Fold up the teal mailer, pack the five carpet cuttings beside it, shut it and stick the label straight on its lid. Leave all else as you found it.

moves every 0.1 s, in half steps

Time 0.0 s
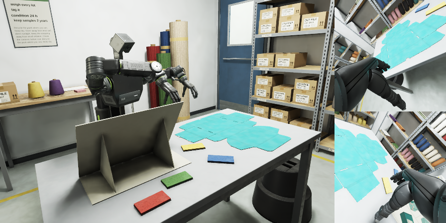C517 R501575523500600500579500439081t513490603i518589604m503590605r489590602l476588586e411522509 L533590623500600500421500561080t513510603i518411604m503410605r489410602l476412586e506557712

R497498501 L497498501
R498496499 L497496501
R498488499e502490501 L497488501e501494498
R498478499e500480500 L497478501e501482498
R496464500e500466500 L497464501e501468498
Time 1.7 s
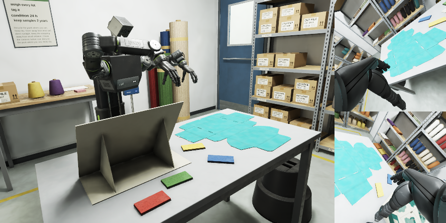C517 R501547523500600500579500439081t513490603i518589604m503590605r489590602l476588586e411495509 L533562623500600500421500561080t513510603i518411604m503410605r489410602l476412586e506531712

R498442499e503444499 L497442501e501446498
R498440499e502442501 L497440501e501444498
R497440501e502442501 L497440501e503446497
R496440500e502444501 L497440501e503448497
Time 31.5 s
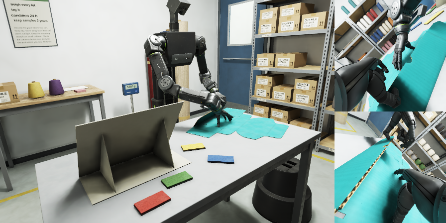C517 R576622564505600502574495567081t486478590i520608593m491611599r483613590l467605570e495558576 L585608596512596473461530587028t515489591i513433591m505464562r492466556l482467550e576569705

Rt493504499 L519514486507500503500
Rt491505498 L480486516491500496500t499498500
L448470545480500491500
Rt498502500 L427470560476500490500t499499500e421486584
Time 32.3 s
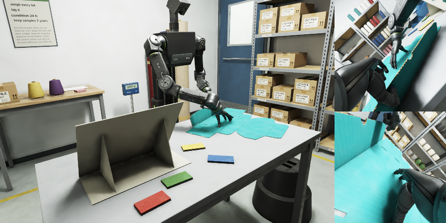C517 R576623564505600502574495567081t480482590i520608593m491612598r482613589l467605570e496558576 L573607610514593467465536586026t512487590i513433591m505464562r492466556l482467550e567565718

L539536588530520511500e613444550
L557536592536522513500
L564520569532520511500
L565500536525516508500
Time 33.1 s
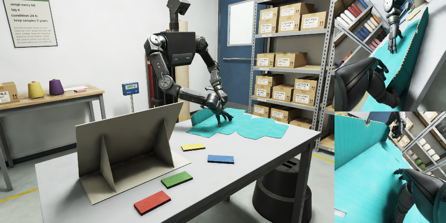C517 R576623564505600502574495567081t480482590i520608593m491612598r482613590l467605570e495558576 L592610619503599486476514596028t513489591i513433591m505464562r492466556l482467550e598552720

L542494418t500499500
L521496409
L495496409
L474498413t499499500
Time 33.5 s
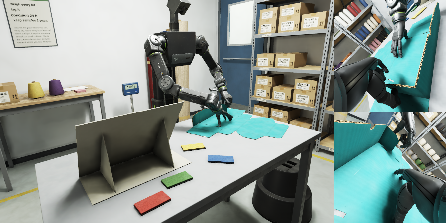C517 R576623564505600502574495567081t480482590i520608593m491612598r483613590l467605570e495558576 L595609605503599487476514596028t513489591i513433591m505464562r492466556l482467550e600557708

L453498426
L439498439
L447498460
L464498478
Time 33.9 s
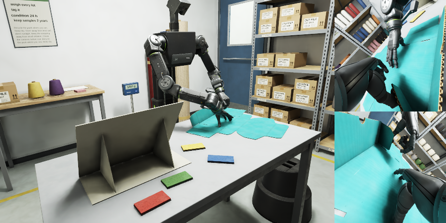C517 R576623564505600502574495567081t480482590i520608593m491612598r483613589l467605570e495558576 L586609596503599487476514596027t512488591i513433591m505464562r492466556l482467550e595564698

L484500491
Lt501499499
hold
hold
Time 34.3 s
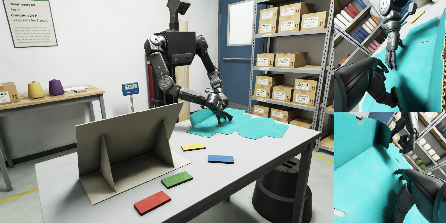C517 R576623564505600502574495567081t480482590i520608593m491612598r483613590l467605570e495558576 L585609595503599487476514596026t513487590i513433591m505464562r492466556l482467550e593565697

Lt501500500
Lt501500500
L499500502
hold
Lt501501500
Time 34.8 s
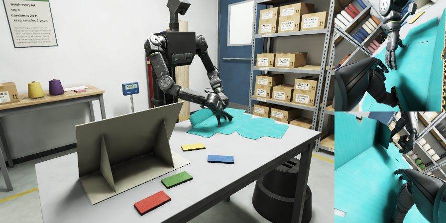C517 R576623564505600502574495567081t480482590i520608593m491612598r483613589l467605570e495558576 L585609595503599487476514596026t513487590i513433591m505464562r492466556l482467550e593565697

Lt501501501
hold
hold
L486502513500502500500e501498509
L478502526e498496521
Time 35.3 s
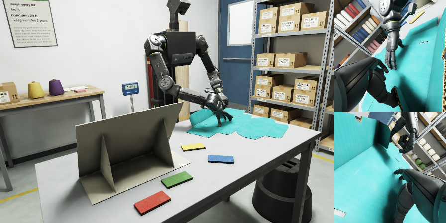C517 R576623564505600502574495567081t480482590i520608593m491612598r483613590l467605570e495558576 L585609596503599487476514596027t514488591i513433591m505464562r492466556l482467550e593565697

L503498538t500501500
L541494546
L564492560
L568490570500502500500
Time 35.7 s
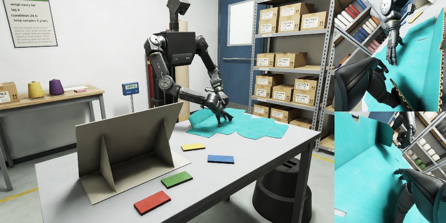C517 R576623564505600502574495567081t480482590i520608593m491612598r483613590l467605570e496558576 L588609602503599486477514596028t514489591i513433591m505464562r492466556l482467550e597561704

L567470557
L567452533500506500500t499499500
L577464502503518499500
L593492481504530500500
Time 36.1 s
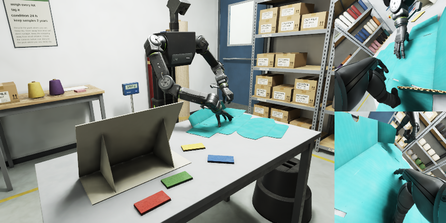C517 R576623564505600502574495567081t480482590i520608593m491612598r482613590l467605570e495558576 L599603609503599486481514597027t513488591i513433591m505464562r492466556l482467550e606551710

L605520469506540501500
L613532464504544500500
L620538462504546502500
L625538462503544499500
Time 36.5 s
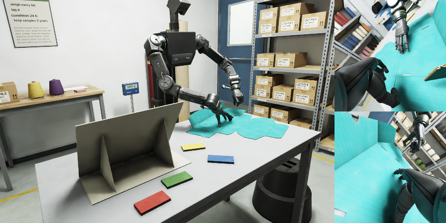C517 R576623564505600502574495567081t480482590i520608593m491612598r483613590l467605570e495558575 L614608604499600490504510599027t513488591i513433591m505464562r492466556l482467550e619542701

L623540461503542499500
L610542462501538498500
L572550468500528500500
L536558476498518499500
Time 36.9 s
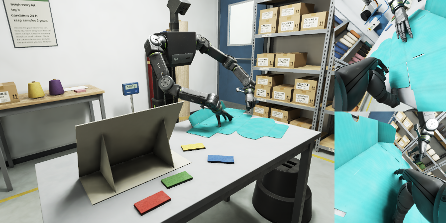C517 R576623564505600502574495567081t481482590i520608593m491612598r483613590l467605570e495558576 L632616598497600492525508596027t513488591i513433591m505464562r492466556l482467550e622541686

L510552482
L497544488
L492526488
L489514489
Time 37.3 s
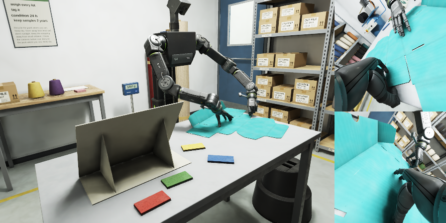C517 R576623564505600502574495567081t480482590i520608593m491612598r483613590l467605570e495558576 L633623595497600492529509595027t513488591i513433591m505464562r492466556l482467550e619545680

L490504487
L489502489
L491502490t501500500
hold
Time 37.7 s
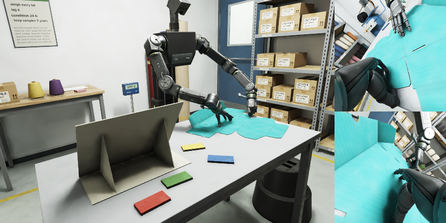C517 R576623564505600502574495567081t480482590i520608593m491612598r482613590l467605570e495558576 L632623594498600492529508595028t512489591i513433591m505464562r492466556l482467550e619546679

hold
Lt502499500
hold
hold
L496496498490500504500t502498499
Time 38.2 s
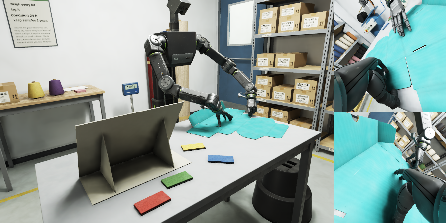C517 R576623564505600502574495567081t480482590i520608593m491612598r482613590l467605570e495558576 L632623594498600492529508595029t512490591i513433591m505464562r492466556l482467550e619546679

L496488500477500508500
L497480501467500510500t503497499
L496474500462500512500
L496470500462500512500
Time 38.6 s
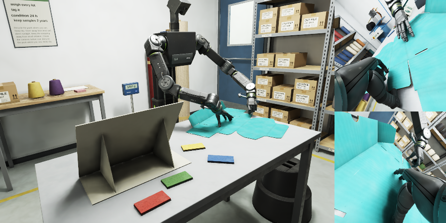C517 R576623564505600502574495567081t481482590i520608593m491611598r483613590l467605570e495558575 L632620594492597476528525593028t512489591i513433591m505464562r492466556l482467550e616548683

L493468497463500510500t503497499
L492464494467498510500
L489462489471498507500t503496498
L484456482473500508500
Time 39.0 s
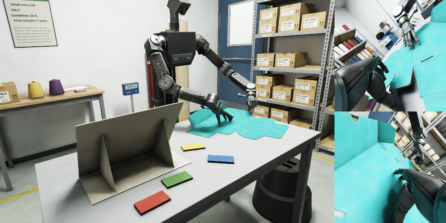C517 R576623564505600502574495567081t481482590i520608593m491611598r482613590l467605570e495558575 L631614593488591460526542587028t513488590i513433591m505464562r492466556l482467550e613552687

L476452475475500509500t503496499
L467450464477500508500
L461454455482500507500
L454462445487500505500t503499500e496506490
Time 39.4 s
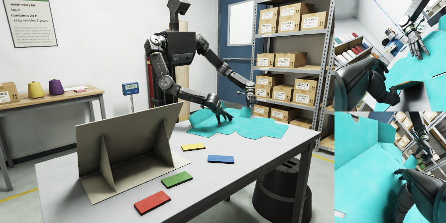C517 R576623564505600502574495567081t480482590i520608593m490611598r482613590l467605570e495558576 L627605588485585450525552582024t514485589i513433591m505464562r492466556l482467550e612553689

L450474439492500503500e498504480
L450484439497500501500t502503501
L453494443504500500500
L458504450518500494500t500507502
